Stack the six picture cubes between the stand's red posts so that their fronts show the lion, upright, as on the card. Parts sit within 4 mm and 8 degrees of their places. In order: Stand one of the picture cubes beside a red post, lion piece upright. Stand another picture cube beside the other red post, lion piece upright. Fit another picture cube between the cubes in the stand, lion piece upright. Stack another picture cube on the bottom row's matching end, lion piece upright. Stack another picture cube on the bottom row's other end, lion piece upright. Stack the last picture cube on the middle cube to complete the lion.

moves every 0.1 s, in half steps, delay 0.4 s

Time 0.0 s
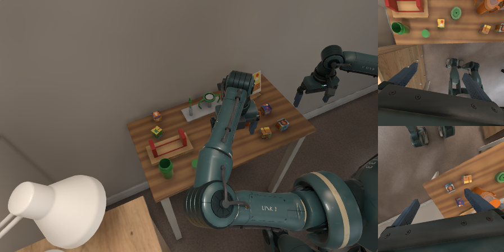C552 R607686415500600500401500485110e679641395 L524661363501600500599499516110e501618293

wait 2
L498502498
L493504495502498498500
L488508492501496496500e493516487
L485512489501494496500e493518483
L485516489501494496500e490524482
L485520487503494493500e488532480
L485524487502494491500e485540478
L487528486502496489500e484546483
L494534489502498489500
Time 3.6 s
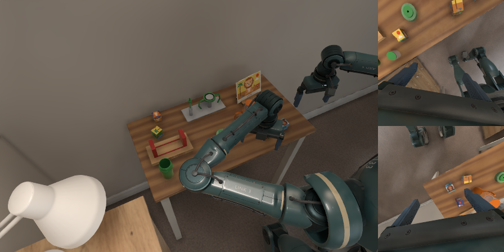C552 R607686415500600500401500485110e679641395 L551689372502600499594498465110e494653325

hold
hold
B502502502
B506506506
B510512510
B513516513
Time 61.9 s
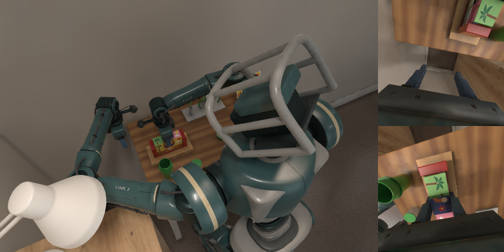C552 R461723402501600500463500593039e531653422 L416712399499600500537500407068e414660324

R502496500502500498500
hold
R500500500
hold
hold
hold
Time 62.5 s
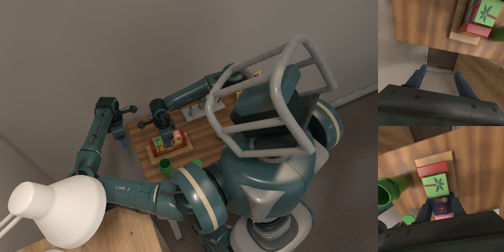C552 R461724402501600501463500593039e531654422 L416712399499600500537500407068e414660324

R500500500500500500517
hold
hold
hold
hold
hold
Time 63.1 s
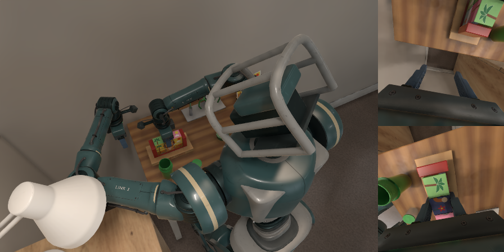C552 R461724402502600501463500593045e531654422 L416712399499600500537500407068e414660324

R502478500500500500512
R508442500
R529410502
R562394506
R577402507
R566424505
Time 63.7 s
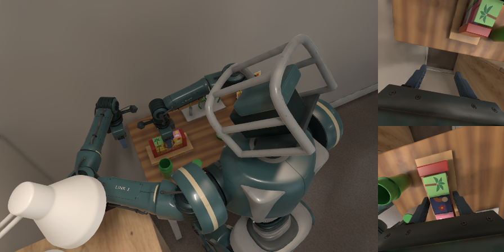C552 R461722402502600501463500593062e531653422 L416712399499600500537500407068e414660324

R543454502
R520482500
hold
hold
hold
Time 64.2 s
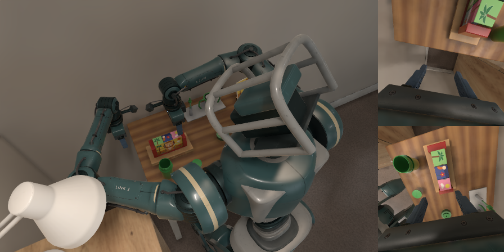C552 R475698403501600501463499593068e544638431 L416712399499600500537500407068e414660324

hold
hold
hold
hold
hold
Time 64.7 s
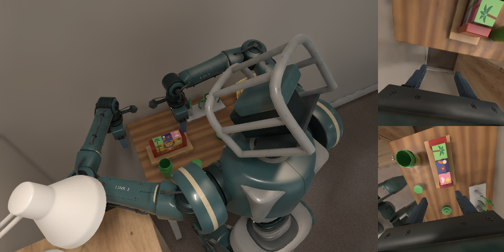C552 R477696403502600501463500593068e546637431 L416712399499600500537500407068e414660324

hold
hold
hold
hold
hold
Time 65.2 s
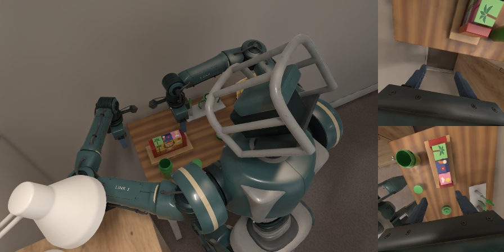C552 R477696403502600501463500593068e546637431 L416712399499600500537500407068e414660324

done
